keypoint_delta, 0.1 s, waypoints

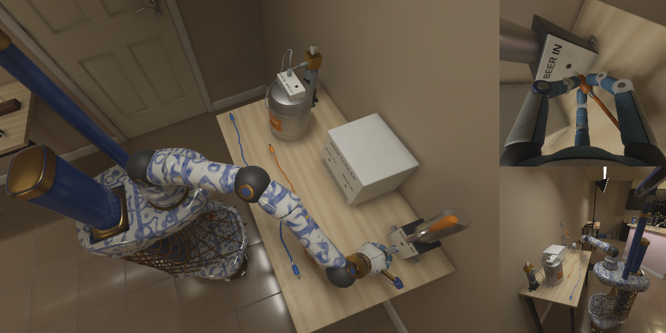R 346 866 139, 75 60 29, -57 80 -20, 13, tips 0 -13 145, 15 5 145, -14 6 145. Base. Camera 1760, -10 87 48, 99 11 0

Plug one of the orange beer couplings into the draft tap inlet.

R513502507491512500505492505t500502499i488497494m511497495 B500500499
